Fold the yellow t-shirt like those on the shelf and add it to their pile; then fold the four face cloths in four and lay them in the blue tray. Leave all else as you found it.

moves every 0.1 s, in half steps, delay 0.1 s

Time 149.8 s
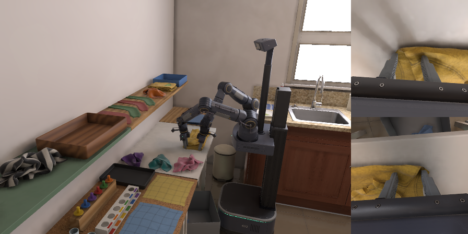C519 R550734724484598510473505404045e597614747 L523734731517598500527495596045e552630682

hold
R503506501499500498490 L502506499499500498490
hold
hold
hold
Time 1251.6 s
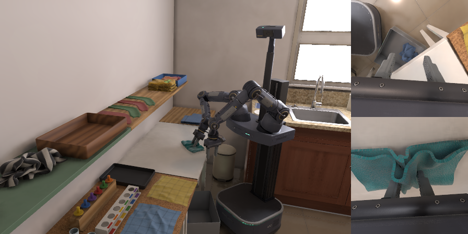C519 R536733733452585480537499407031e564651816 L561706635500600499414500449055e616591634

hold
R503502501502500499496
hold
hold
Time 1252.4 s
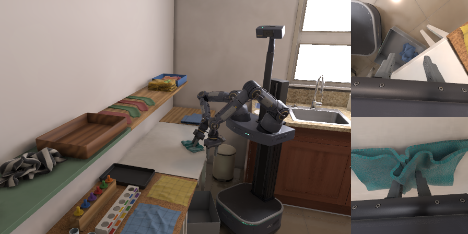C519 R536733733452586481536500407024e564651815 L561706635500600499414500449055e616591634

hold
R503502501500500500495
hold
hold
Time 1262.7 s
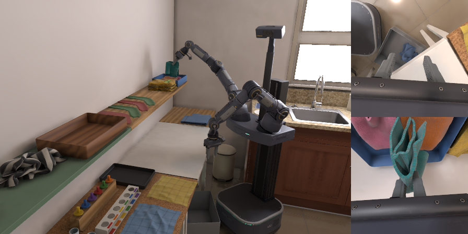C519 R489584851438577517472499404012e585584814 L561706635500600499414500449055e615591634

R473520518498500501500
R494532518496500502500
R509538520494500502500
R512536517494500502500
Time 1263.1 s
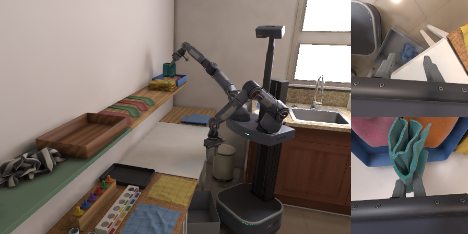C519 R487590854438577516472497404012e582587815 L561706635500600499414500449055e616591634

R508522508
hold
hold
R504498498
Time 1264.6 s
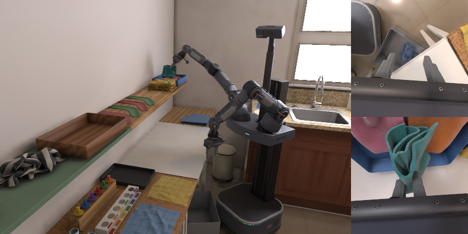C519 R487594855438577514472496404012e584589818 L561706635500600499414500449055e615591634

R510524519491502504500
R512534528491500504500
R511532526491498504500
R513532529490500502500
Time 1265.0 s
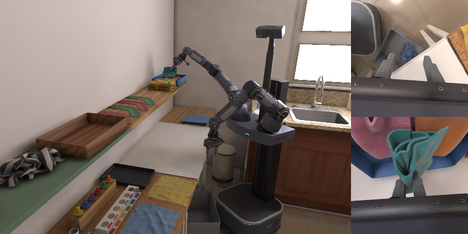C519 R489601861436576509473489404012e587592822 L561706635500600499414500449055e615591634

R514534533488500503500
R516534537489500505500
R515532535489500505500
R515528535
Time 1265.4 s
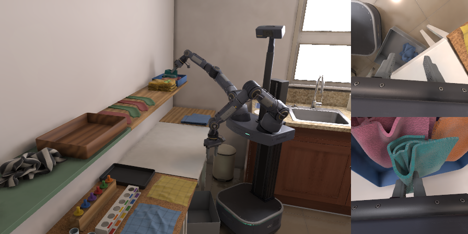C519 R491607868434575504473482406012e588598825 L561706635500600499414500449055e615591634

R512524532494500501500
R512524532494500501500
R512522528
R510514519498502501500
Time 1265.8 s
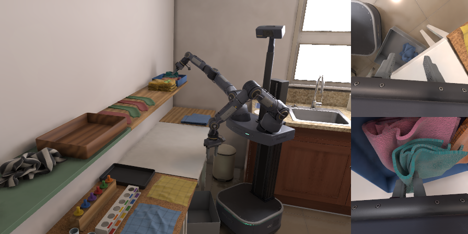C519 R493613875434575501473478406012e584601825 L561706635500600499414500449055e615591634

hold
hold
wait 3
R504496498
hold
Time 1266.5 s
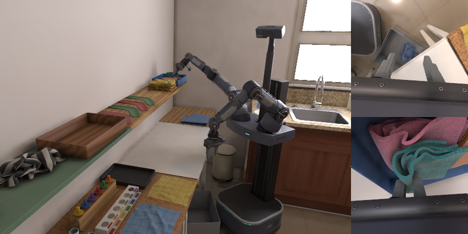C519 R493613875434575501472477407012e583601825 L561706635500600499414500449055e615591634

hold
hold
R506498499501500502506
R507498501501500502510
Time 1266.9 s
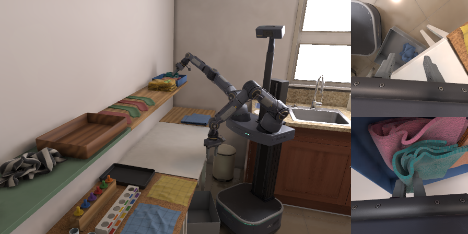C519 R493613875434575501472478407012e584601825 L561706635500600499414500449055e615591634

R508498503500500500506
R506498504500500500504
R503498503
R508496503500500500509
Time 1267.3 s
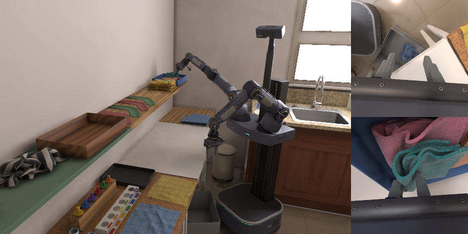C519 R493613876434575502472478406019e583601825 L561706635500600499414500449055e615591634

R514490503
R523486503
R528482503
R530480505500500500504
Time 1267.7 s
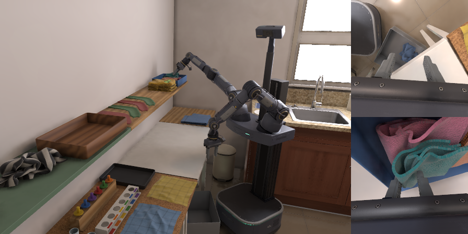C519 R496612877434575502472478406029e586600826 L561706635500600499414500449055e615591634

R533472501503500501500
R539466499505500502500
R545462498507500501500
R544462492506500499504
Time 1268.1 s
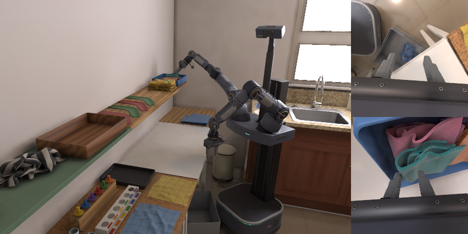C519 R502606878433574504472480406033e595597829 L561706635500600499414500449055e615591634

R536462467511498489500
R529460440515498478503
R523456423519498472500
R524462429517498473500
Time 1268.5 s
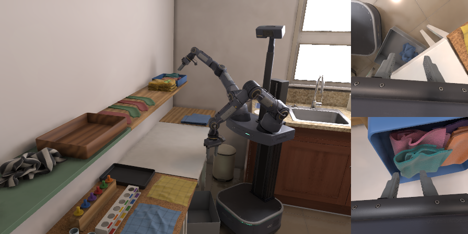C519 R509598870441580510472490405040e601588826 L561706635500600499414500449055e615591634

R518474455512498482500
R510490483
hold
hold
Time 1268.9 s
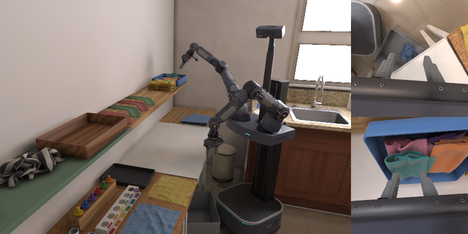C519 R511594862449585515472500404040e601584823 L561706635500600499414500449055e615591634

R490506498499500503511
R476516495500500504523
R470522495502500506500
R471522497502500506530
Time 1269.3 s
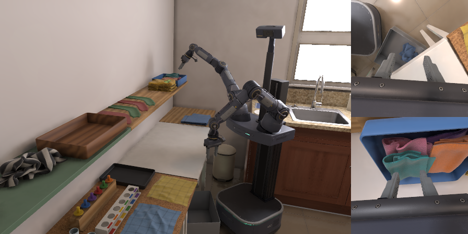C519 R507598862448584515472500404058e600586824 L561706635500600499414500449055e615591634

R472520497502500506500
R471522497501500506513
R472522497
R474520496502500504500
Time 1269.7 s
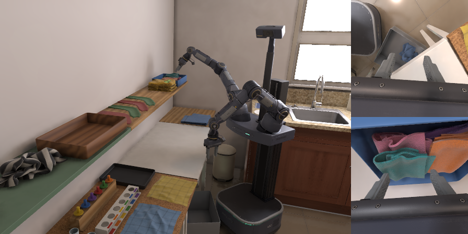C519 R501602861445582516472500404086e597589825 L561706635500600499414500449055e615591634

R483510496502500504500
hold
hold
hold
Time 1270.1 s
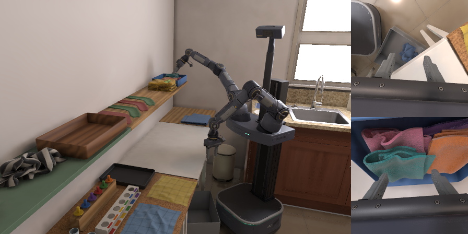C519 R498604861444581516472500404086e597590825 L561706635500600499414500449055e615591634

R494516502504500500500
R487534505508500499500
R491534504507500497500
R498516501
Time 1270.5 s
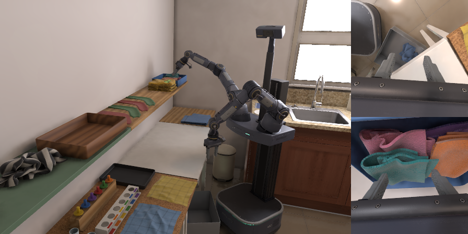C519 R495610862445581520472504404086e596592826 L561706635500600499414500449055e615591634

R504508498
R504506500
R504504498
R504500498500500500497
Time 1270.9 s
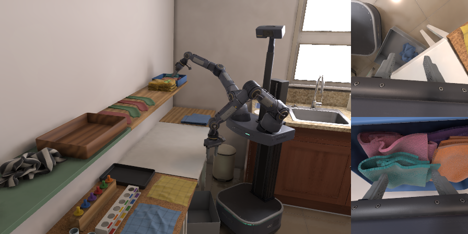C519 R495611862445581520472504404086e597592827 L561706635500600499414500449055e615591634

R504498498500500500509
R504496498
hold
hold
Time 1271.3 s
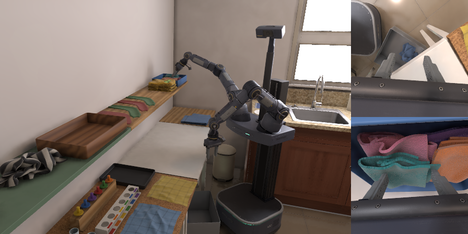C519 R495611862445581520472504404085e597592827 L561706635500600499414500449055e615591634

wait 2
R504500498504500500500
R504502500506500499500
R506500504506500499500
R506498508
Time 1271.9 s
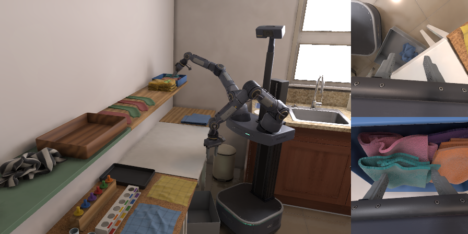C519 R495612862445581523472508404085e598592827 L561706635500600499414500449055e615591634

R507498510502500499500
R507500510
R507498510
R507498510502500499500
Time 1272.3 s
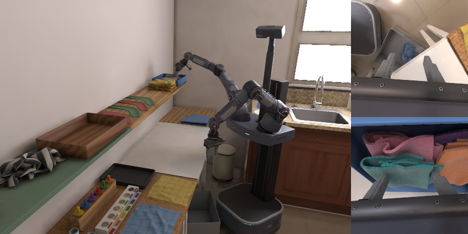C519 R496612865446581523472508404085e597592827 L561706635500600499414500449055e615591634

R507498510
R506498508
R505498507
hold
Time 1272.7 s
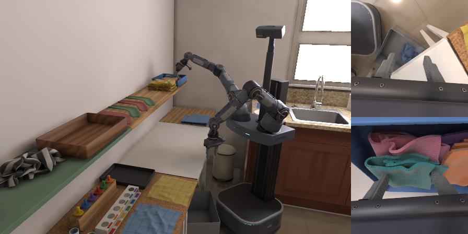C519 R496612866446581523472509404085e597592827 L561706635500600499414500449055e615591634

hold
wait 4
R505490496
R505482496
R506476493
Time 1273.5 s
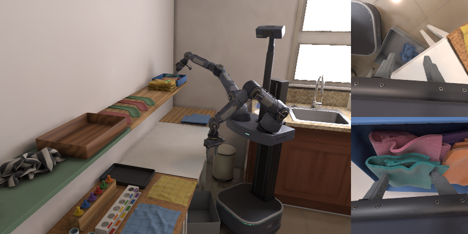C519 R497610866446581524472509404085e597592826 L561706635500600499414500449055e615591634

R505478491500500500508
R501482482
R496488471503500501515
R495492463
